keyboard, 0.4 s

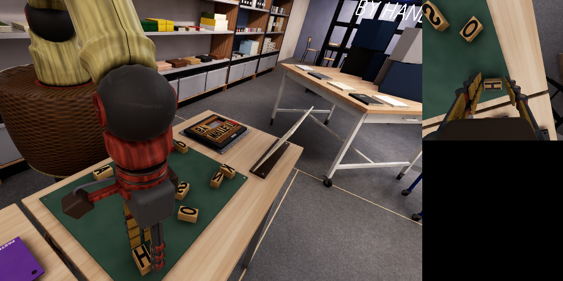R -69 375 215, 0 100 0, 62 0 -78, 51. Base. Camera 411, 6 53 84, 99 -12 0

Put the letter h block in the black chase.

> x12
